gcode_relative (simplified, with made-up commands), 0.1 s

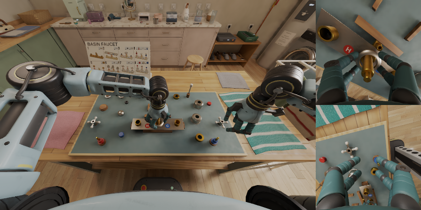R 337 -310 147, 0 0 -100, -98 22 0, 34, tips 19 -25 131, 19 25 131, -19 25 131, -19 -25 131. L 398 -3 70, 0 0 -100, 58 -81 -1, 41, tips 19 28 130, 19 -29 131, -19 -28 131, -19 28 131. Base. Head 0 51. Camera 130 -2 537, 63 0 -78, 0 -100 0

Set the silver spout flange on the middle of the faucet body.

T1 G91 G1 X0.0 Y0.0 Z0.0 A0.0 B0.0 C0.0 S34.2
T2 G91 G1 X0.6 Y0.6 Z-0.1 A0.0 B0.0 C0.0 S26.0
